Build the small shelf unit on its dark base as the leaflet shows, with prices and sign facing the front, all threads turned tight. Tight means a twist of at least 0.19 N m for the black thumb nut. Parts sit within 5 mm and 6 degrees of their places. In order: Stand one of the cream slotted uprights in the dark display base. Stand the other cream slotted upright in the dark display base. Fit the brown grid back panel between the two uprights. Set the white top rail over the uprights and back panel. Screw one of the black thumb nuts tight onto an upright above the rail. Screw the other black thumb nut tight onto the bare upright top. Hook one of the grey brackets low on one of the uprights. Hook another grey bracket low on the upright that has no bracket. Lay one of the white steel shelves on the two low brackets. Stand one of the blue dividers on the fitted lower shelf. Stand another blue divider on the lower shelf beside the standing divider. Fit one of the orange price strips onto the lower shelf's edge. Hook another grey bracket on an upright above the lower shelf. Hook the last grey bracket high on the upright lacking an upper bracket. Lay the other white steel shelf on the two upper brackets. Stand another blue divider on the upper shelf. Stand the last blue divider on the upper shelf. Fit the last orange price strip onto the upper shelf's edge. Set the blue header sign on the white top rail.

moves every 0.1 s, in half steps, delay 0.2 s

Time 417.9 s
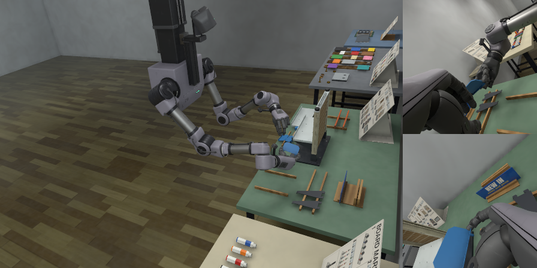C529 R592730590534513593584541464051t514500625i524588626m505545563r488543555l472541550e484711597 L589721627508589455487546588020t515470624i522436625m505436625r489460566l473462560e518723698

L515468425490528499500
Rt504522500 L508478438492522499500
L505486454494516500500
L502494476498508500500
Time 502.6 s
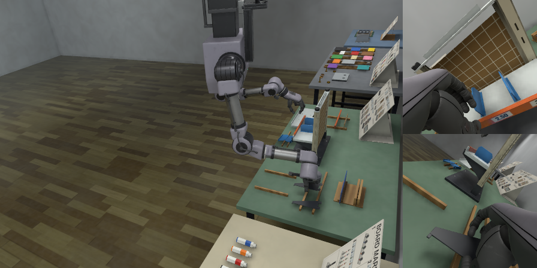C529 R609765565502599514551487585019t515522609i523569610m505544568r488541560l473538554e529693565 L625719683516599500405515528020t515471624i522436625m505435625r489460566l473462559e516685707

R470490562532522500500 L482512501486482531500t500496500i500501500m500502500l500501500
R468488562530522500500 L484512499486482531500t499502501i500498501m500498501r500500501l500500501
R470488562530522500500 L484512497488482531500
R468488562530524500500 L482512497488480531500
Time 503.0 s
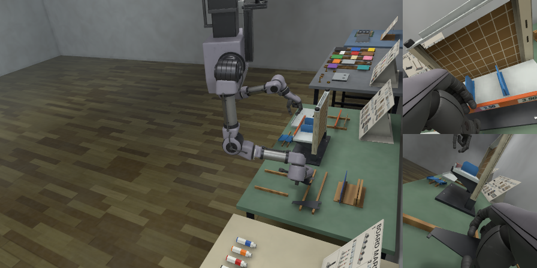C529 R603763579506593535564469570019t515522609i523569610m505544568r488541560l473538554e517694569 L620721683493599490401495514017t515469624i522437625m505437625r489460565l473462559e522685712

R468486560532524500500 L482512493488480531500t500501500
R466484560530522500500 L480512495488480531500
R468484560530522502500 L482512493488482529500
R468486558528522502500 L482512493488482529500
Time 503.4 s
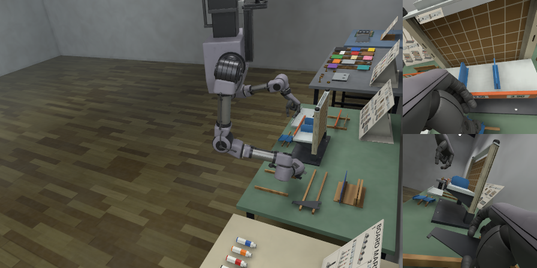C529 R596760593514584553575456550019t515522609i523569610m505544568r488541560l473538554e506693575 L616723682473594479404473501020t515470624i522436626m505436626r489460566l473462560e527686715

R472486552526520502500 L481514491490480531500
R477488543522516502500 L481514491490480533500
R484490529516512501500 L483512489490480531500
R491494515 L483512489490480531500
